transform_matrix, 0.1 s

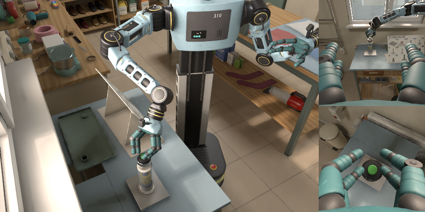R 623 -329 252, 54 -40 -74, -59 -81 1, 28, tips 19 -23 131, 19 22 131, -19 23 131, -19 -23 131. L 331 272 450, 40 -92 -7, -92 -40 -2, 112, tips 19 66 131, 19 -66 131, -19 -66 131, -19 66 131. Base. Camera 1267 -291 1015, -76 4 -65, 8 100 -3
right matrix: 0.601 -0.593 0.537 0.623 -0.437 -0.806 -0.400 -0.329 0.670 0.006 -0.743 0.252; gripper: 0.028; thumb: 0.019 -0.023 0.131; index: 0.019 0.022 0.131; middle: -0.019 0.023 0.131; ring: -0.019 -0.023 0.131
left matrix: 0.013 -0.918 0.397 0.331 -0.071 -0.397 -0.915 0.272 0.997 -0.017 -0.071 0.450; gripper: 0.112; thumb: 0.019 0.066 0.131; index: 0.019 -0.066 0.131; middle: -0.019 -0.066 0.131; ring: -0.019 0.066 0.131
base: 0.000 0.000 0.000

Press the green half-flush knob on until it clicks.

right matrix: 0.600 -0.593 0.537 0.624 -0.437 -0.805 -0.400 -0.329 0.669 0.006 -0.743 0.262; gripper: 0.029
left matrix: 0.011 -0.918 0.397 0.331 -0.072 -0.397 -0.915 0.272 0.997 -0.018 -0.071 0.450
